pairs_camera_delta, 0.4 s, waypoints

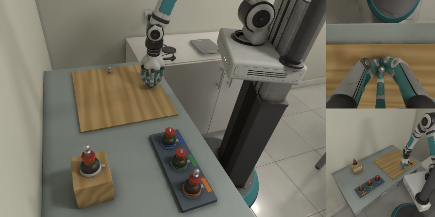R -55 -127 1135, -9 76 64, -56 49 -66, 14, tips 0 -12 147, 14 -4 148, 10 14 147, -10 13 147, -13 -3 149. Base. Camera 668, 8 -77 -64

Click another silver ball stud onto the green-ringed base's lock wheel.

position x=+1 y=-12 z=-11 grip=+28 thumb thumb_x=+0 thumb_y=-16 thumb_z=-1 index index_x=+14 index_y=-5 index_z=-1 middle middle_x=+10 middle_y=+13 middle_z=-1 ring ring_x=-8 ring_y=+13 ring_z=-1 little little_x=-14 little_y=-6 little_z=-2 | base forward=+0 left=+0 turn_left=+0.0
